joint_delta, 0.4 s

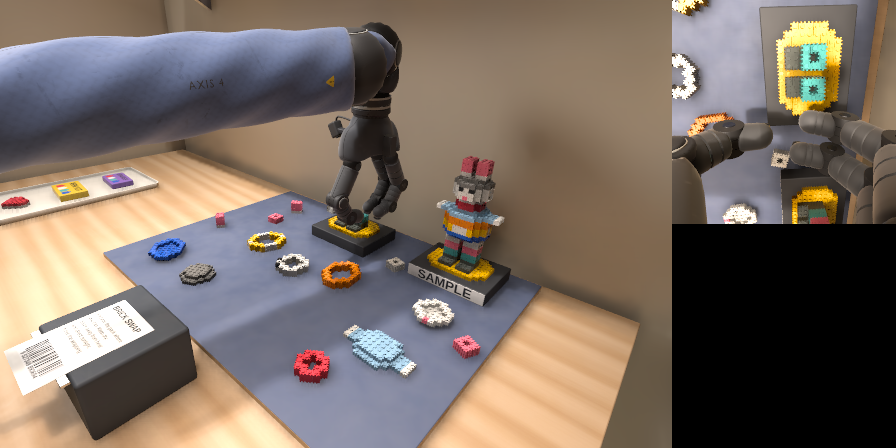R joints 30 0 10 69 -29 -97 26, 907 -266 77, 4 2 -100, 100 -9 3, 18, tips 0 -22 159, 15 22 161, -15 16 158. Torso joints 926. Base. Camera 417 -638 356, 67 60 -43, 68 -74 2

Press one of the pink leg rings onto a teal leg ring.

R448504565584506456490501t500500500i500498499m500504501 B500500500
